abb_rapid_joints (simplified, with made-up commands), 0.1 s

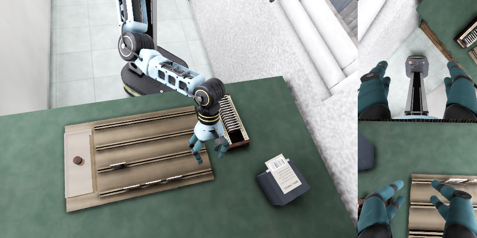R joints 36 40 -6 72 18 -79 124, 604 -551 107, 42 -39 -82, -67 -74 0, 53, tips 19 -35 131, 19 35 131, -19 35 131, -19 -35 131. L joints 120 6 -99 65 -61 98 -32, 494 -4 335, 0 0 -100, 0 -100 0, 112, tips 19 66 131, 19 -66 131, -19 -66 131, -19 66 131. Torso joints 678. Base. Camera 556 -771 759, -14 38 -92, 84 54 10
T_ROB_R: MoveAbsJ [36.0,40.1,-6.0,72.3,18.0,-79.2,123.8], v10, fine, tool0;
T_ROB_R: g_MoveTo 53.0;
T_ROB_R: Set_thumb [18.6,-34.5,130.9];
T_ROB_R: Set_index [18.6,34.7,130.8];
T_ROB_R: Set_middle [-18.6,35.3,130.9];
T_ROB_R: Set_ring [-18.6,-35.3,131.0];
T_ROB_L: MoveAbsJ [120.0,6.2,-99.4,64.6,-60.6,97.6,-32.0], v10, fine, tool0;
T_ROB_L: g_MoveTo 111.7;
T_ROB_L: Set_thumb [18.6,66.1,131.0];
T_ROB_L: Set_index [18.6,-66.1,131.0];
T_ROB_L: Set_middle [-18.6,-66.1,131.0];
T_ROB_L: Set_ring [-18.6,66.1,131.0];
Set_torso [678.3];
Set_base [0.0,0.0,0.0];

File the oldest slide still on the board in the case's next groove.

T_ROB_R: MoveAbsJ [35.1,44.0,-2.1,67.7,21.4,-76.0,118.5], v300, fine, tool0;
T_ROB_R: g_MoveTo 53.1;
T_ROB_R: Set_thumb [18.6,-34.8,130.9];
T_ROB_R: Set_index [18.6,34.6,131.0];
T_ROB_R: Set_middle [-18.6,34.9,130.9];
T_ROB_R: Set_ring [-18.6,-35.6,131.0];
Set_base [0.1,0.1,0.0];
